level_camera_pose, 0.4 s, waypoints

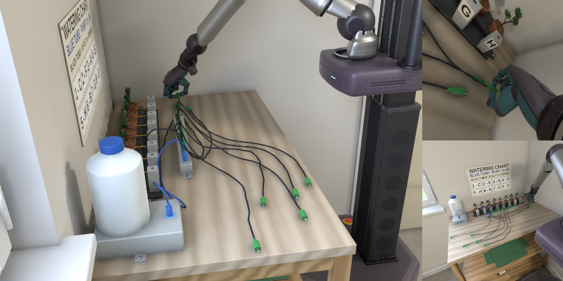R -156 604 1611, 12 94 31, -99 14 -3, 1, tips 17 36 105, 20 58 108, 6 45 62, -10 42 55, -22 42 50. Base. Camera 1493, -2 44 90, 100 5 0
R461651653512594531401514497001t500500500i500500500m500500500r500500500l500500500 B500500500

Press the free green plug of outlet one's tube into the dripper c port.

R474658655503595530400501508000t503521487i504477483m500500501
